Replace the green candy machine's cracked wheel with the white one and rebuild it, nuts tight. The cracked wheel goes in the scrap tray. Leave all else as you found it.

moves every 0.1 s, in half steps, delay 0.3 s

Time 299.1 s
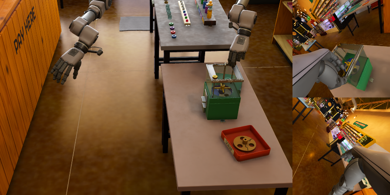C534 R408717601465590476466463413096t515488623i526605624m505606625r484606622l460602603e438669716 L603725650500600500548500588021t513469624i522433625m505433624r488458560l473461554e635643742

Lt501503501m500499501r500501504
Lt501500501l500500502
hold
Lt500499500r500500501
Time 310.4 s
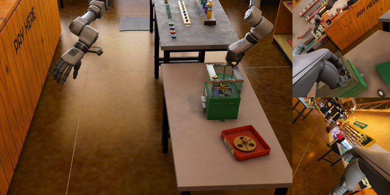C534 R408717601464590476466463413096t515488623i526605624m505606625r484606622l460602603e438669716 L604725649500600500600500505014t518469624i522439625m505441625r489460560l473462555e632648722

L500498502502550500500
L502498502502532500500
L501498504t496470487i498519492r500498499l500499499
hold
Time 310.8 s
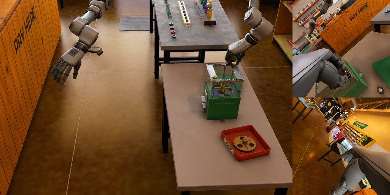C534 R408717601464590476466463413096t515488623i526605624m505606625r484606622l460602603e438669716 L604725649500600500599500483014t519469624i522438626m505442624r488459557l473461552e627652717

Lt503471488i498520492m500511494
Lt502482494i499512496m500507497
Lt501497499i500502499m500501499r500501500
Lt501500500i500499500m500499500
Lt500501500
Li500499500m500499500
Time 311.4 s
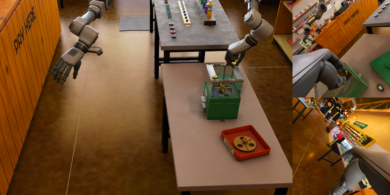C534 R408717601465590476466463413096t515488623i526605624m505606625r484606622l460602603e438669716 L604725648500600501598500479014t513469623i522438626m505442624r488457556l472460551e626653716

Lt500500499i500498500
Lt500503499i500496500m500497499
Lt501507500i501493500m500490499r500501504l500502504
Lt502507501m500488500r500502506l501502505
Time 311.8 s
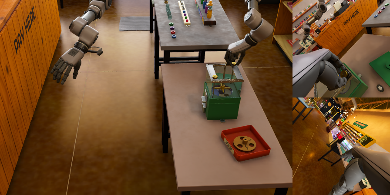C534 R408717601465590476466463413096t515488623i526605624m505606625r484606622l460602603e438669716 L604725649500600501598500479019t513472624i522436626m505439625r488458556l472460551e626653717

Lt502503501i500495500m500492501r500502506l500502505
Li500497500m500498501r500501506l500500504
Ll500500503
Li500501500m500501500r500500503
